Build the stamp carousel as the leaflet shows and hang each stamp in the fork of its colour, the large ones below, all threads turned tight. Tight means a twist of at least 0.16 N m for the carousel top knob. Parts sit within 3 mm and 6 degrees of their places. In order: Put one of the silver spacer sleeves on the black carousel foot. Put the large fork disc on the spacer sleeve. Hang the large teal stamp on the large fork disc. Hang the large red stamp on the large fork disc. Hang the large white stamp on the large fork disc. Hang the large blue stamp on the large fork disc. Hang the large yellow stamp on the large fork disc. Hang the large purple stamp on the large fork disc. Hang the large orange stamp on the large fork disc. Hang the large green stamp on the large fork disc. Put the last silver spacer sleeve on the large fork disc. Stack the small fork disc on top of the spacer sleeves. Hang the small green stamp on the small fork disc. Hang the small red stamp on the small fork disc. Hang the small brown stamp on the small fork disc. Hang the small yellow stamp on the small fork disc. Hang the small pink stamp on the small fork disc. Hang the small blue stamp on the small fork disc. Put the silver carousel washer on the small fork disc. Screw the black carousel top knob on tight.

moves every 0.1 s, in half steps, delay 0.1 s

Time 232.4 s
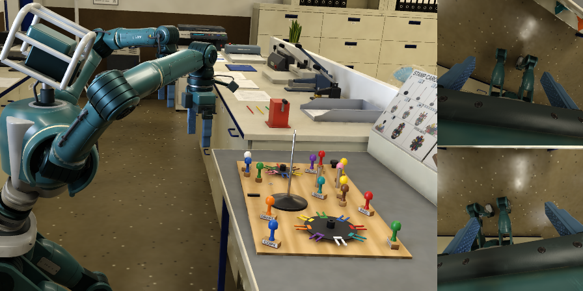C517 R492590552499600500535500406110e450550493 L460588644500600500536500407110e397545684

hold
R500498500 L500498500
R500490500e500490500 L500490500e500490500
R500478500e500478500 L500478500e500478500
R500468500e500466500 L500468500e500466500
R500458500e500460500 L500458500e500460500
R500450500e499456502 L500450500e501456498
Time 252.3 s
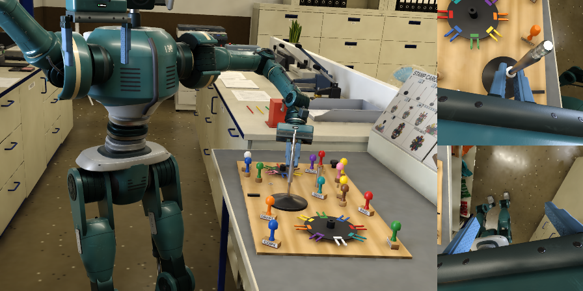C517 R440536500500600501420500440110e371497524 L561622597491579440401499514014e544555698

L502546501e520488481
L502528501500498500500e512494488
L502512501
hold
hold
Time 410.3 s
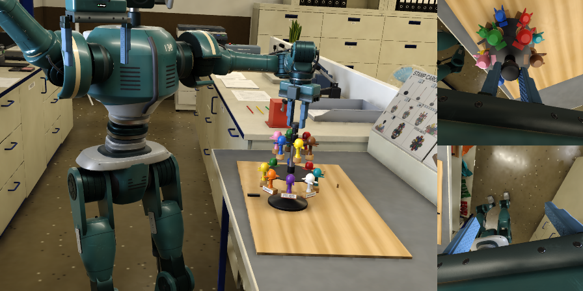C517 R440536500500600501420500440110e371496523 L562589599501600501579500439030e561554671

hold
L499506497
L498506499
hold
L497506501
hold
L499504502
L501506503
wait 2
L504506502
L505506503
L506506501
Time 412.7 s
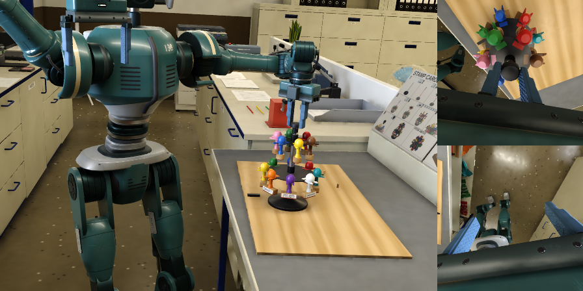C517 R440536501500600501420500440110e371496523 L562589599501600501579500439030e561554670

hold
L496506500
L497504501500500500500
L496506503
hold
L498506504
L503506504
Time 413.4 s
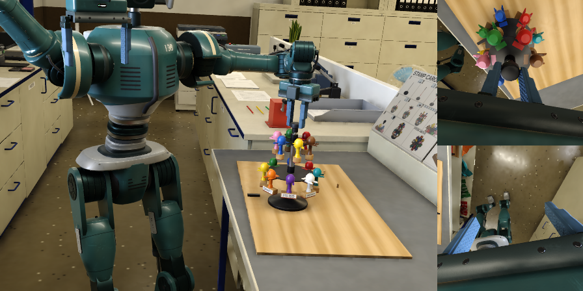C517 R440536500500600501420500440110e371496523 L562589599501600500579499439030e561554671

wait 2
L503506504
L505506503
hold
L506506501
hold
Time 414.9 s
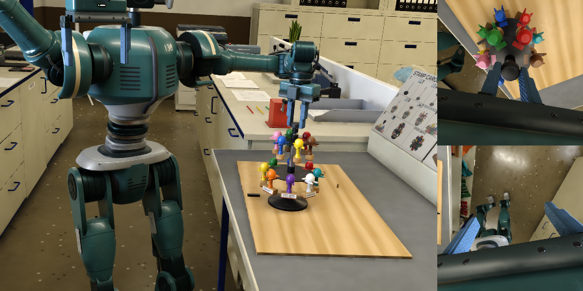C517 R440536501500600501420500440110e371496523 L562589599501600501579500439030e561554671

L503506499500502500500
L503506499500504500500
hold
L503506499500496500500
L503506499500492500500
hold
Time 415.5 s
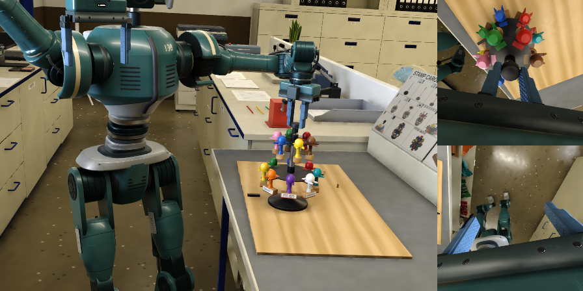C517 R440536500500600501420500440110e371496523 L562589599501600501579500439030e561554671

L504506500500502500500
L503506499500508500500
hold
L504506497500498500500
L503506499500492500500
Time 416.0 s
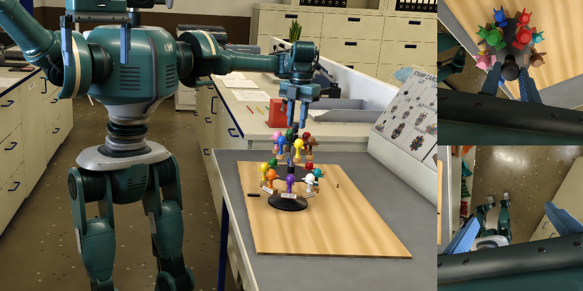C517 R440536500500600501420500440110e371496523 L562589599501600501578500438030e561554671

hold
L504504497500500500500
L501506498500506500500
hold
L501506498500500500500
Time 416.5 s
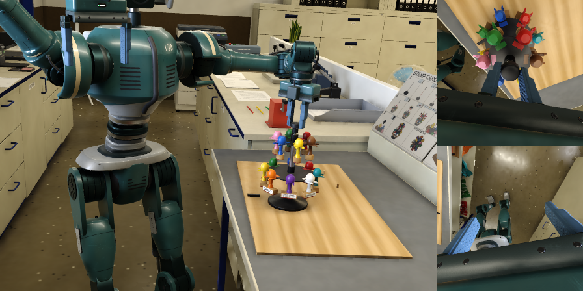C517 R440536501500600501420500440110e371496523 L562589599501600500579500438030e561554671

L501506498500494500500
L500506500
L502504501500500500500
L502506501500506500500
L500506500500506500500
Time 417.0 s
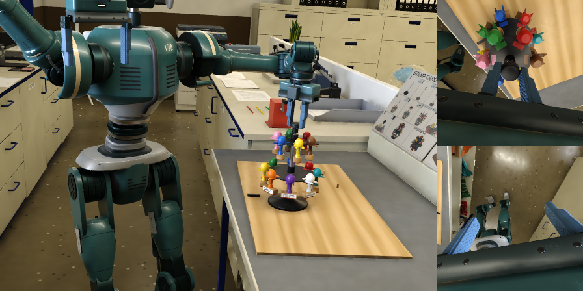C517 R440536500500600501420500440110e371496523 L562589599501600500580500439030e561554671

L502506501500502500500
L504506502500496500500
L504504502500492500500
L503506499500496500500
L504506500501504498500
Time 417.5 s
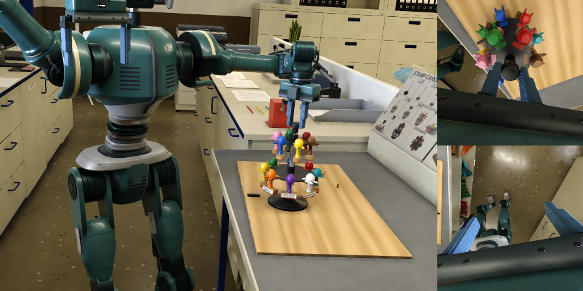C517 R440536500500600501420500440110e371496523 L562589599501600500580500440030e561554671

L504506500501508498500
L505506498500504500500
L504506497500496500500
L501506498501492498500
hold
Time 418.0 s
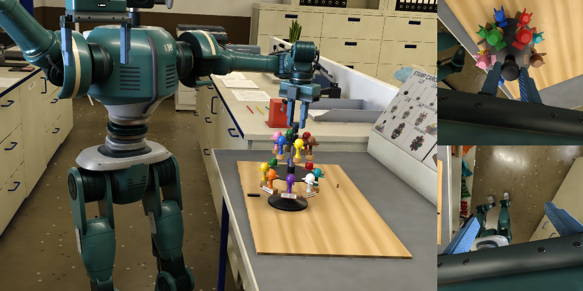C517 R440536501500600501420500440110e371496523 L562589599501600501579500439030e561554671

L502506496500502500500
L501504498500506500500
L498506499500506500500
L498506499500500500500
L500506500500494500500
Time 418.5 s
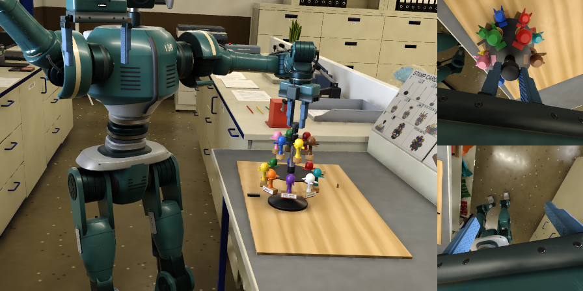C517 R440536500500600501420500440110e371496523 L562589599501600501578499438030e561554671

L499504502500494500500
L499506502500500500500
L499506502500506500500
L500506504500506500500
L503506504500502500500
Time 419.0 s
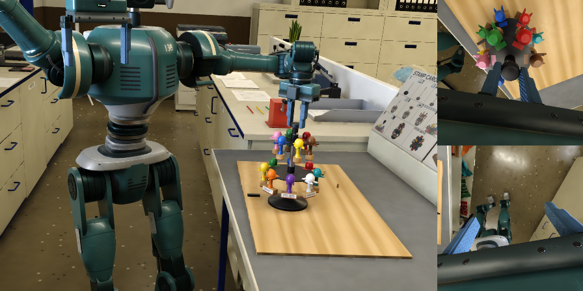C517 R440536500500600501420500440110e371496523 L562589599501600501579499438030e561554671

L503506504500496500500
L503504504500492500500
L505506504500496500500
L505506503500504500500
L506506501501508498500
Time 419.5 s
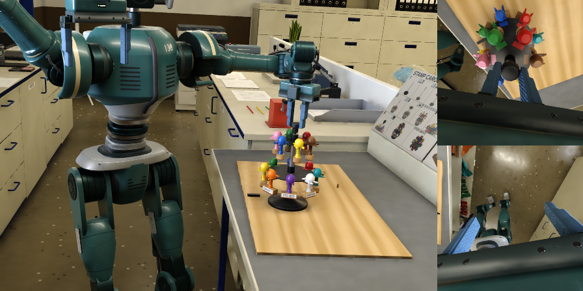C517 R440536500500600501420500440110e371496523 L562589599501600500580499440030e561554671

L506506501501502498500
L506506501501496498500
L507506499501492498500
hold
L506506496501502498500
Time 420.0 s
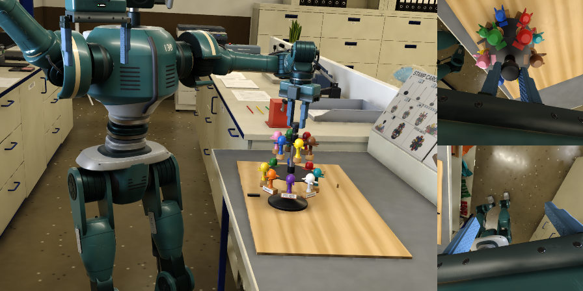C517 R440536500500600501420500440110e371496523 L562589599501600500580500440030e561554671

L504506497501506498500
L502506496
L502506496500498500500
L500506496500494500500
L499506497
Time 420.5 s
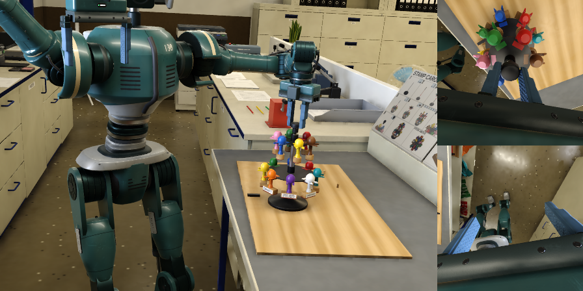C517 R440536501500600501420500440110e371496523 L562589599501600501579500439030e561554670

L497506496500502500500
L497506496500506500500
L496506498500506500500
L495506497499500502500
L496506498499494502500
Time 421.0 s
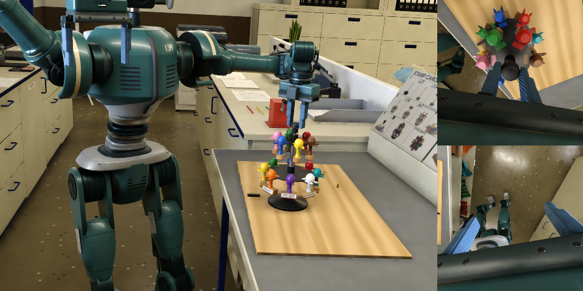C517 R440536501500600501420500440110e371496523 L562589599502600501579499438030e561554670

L496506500
L496504500499500502500
L496506500499506502500
L497506501499508502500
L497506501500502500500
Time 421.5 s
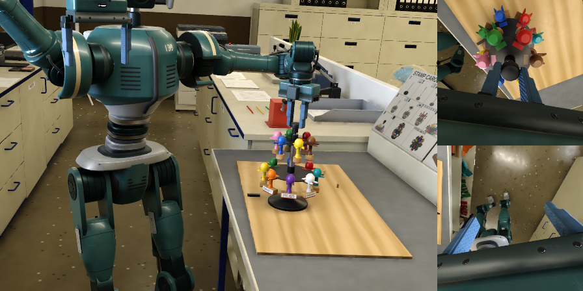C517 R440536500500600501420500440110e371496523 L562589599502600501579499439030e561554671

L498506499500496500500
L497506501500494500500
hold
L498506499500504500500
L500506500500508500500
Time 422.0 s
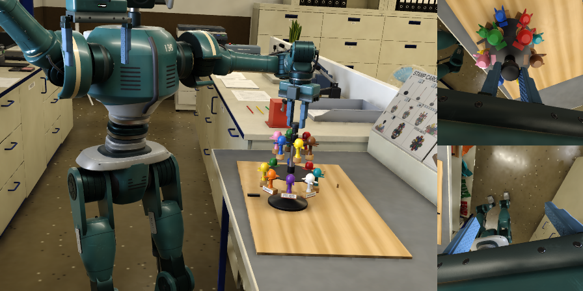C517 R440536500500600501420500440110e371496524 L562589599502600501580499440030e561554671

L497506501500504500500
L497506501500496500500
L498506499500494500500
L500506500
L497506501500502500500
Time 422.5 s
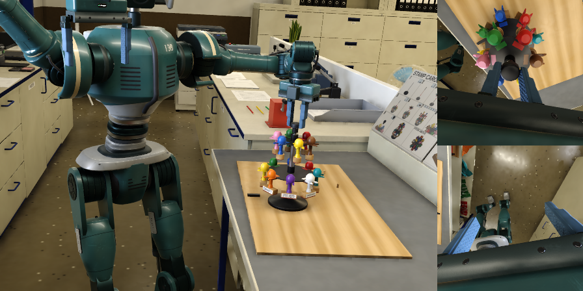C517 R440536500500600501420500440110e371496523 L562589599502600501580499440030e561554671

L497506501500506500500
L498506499
L498506499500500500500
L499506502500494500500
L497506501
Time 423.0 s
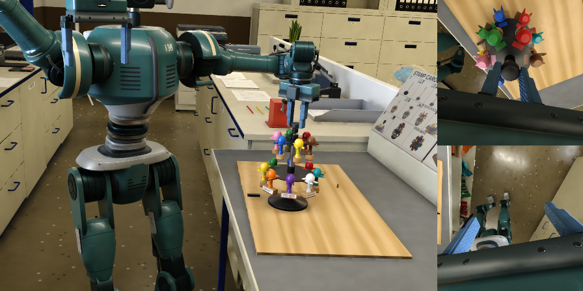C517 R440536500500600501420500440110e371496523 L562589599502600501579499438030e561554671

L497506501500500500500
L499506502500506500500
L501506503500506500500
L499506502500502500500
L500506500500496500500
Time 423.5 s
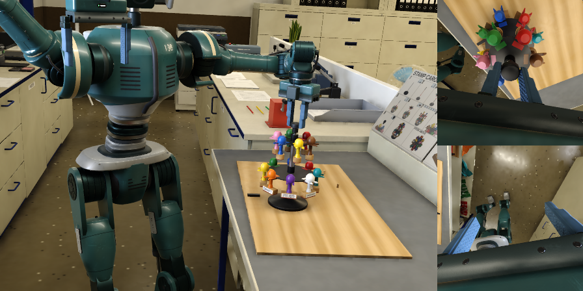C517 R440536500500600501420500440110e371496523 L562589599501600501579499438030e561554671

L502506501500494500500
hold
L502506501500504500500
L501506498500508500500
L501506498500502500500
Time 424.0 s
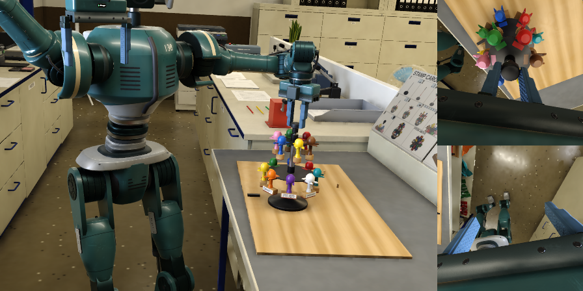C517 R440536500500600501420500440110e371496523 L562589599501600501579499438030e561554671

L503506499500496500500
L500506500500492500500
L499506497500496500500
L498506499500504500500
L500506500500508500500
